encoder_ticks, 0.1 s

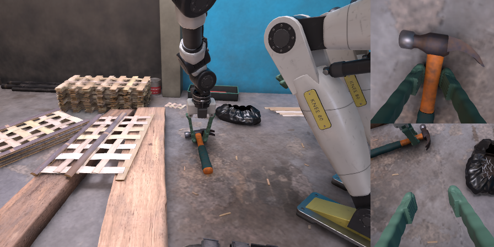R joints 69 51 -104 119 26 -41 33, 391 -158 246, 42 41 -81, 72 -70 2, 50. L joints 82 4 -90 39 -31 -26 -107, 558 91 26, 11 -8 -99, -57 -82 0, 24. Torso joints 24. Camera -146 745 535, 70 -58 -42, -64 -77 0
2828,2627,870,3399,2342,1581,2424,50,2980,2089,1022,2490,1696,1748,827,24,24

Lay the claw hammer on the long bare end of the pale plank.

2828,2627,870,3399,2343,1582,2424,50,3001,2156,1042,2648,1635,1674,885,0,24
